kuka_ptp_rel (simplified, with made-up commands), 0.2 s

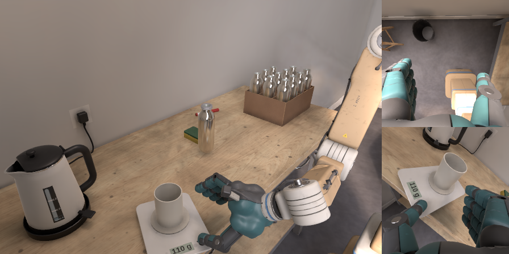R joints 27 4 84 -49 -97 130, 585 -416 968, 19 -79 -59, -77 -49 41, 94, tips 0 -61 180, 43 59 184, 14 59 184, -14 59 184, -43 59 184. L joints 50 13 59 15 -107 98, 653 243 950, 0 0 -100, 0 -100 0, 156, tips 0 97 180, 43 -93 183, 14 -93 183, -14 -93 183, -43 -93 183. Torso joints 605. Camera 967 -87 1513, -61 -63 -48, -71 70 -2

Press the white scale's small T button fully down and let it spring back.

R: PTP_REL {A1 0.00, A2 -0.02, A3 -0.02, A4 -0.05, A5 0.16, A6 0.23}
R: GRIP(96.2)
L: PTP_REL {A1 0.09, A2 -0.01, A3 -0.21, A4 -0.01, A5 0.10, A6 -0.03}
